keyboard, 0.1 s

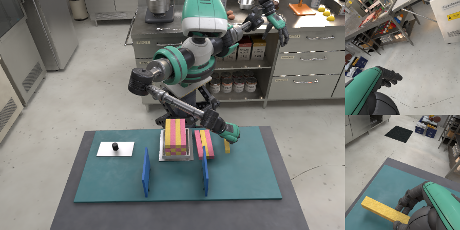R 197 865 822, -7 92 38, 100 8 -3, 15, tips 15 32 124, 23 61 125, 6 62 125, -10 42 56, -22 42 51. L 507 683 1340, 0 100 0, -66 0 75, 96, tips 15 12 123, 21 -106 124, 4 -106 125, -13 -107 122, -28 -104 102. Base. Camera 933, -3 66 75, 100 5 0

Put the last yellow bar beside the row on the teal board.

R> x15
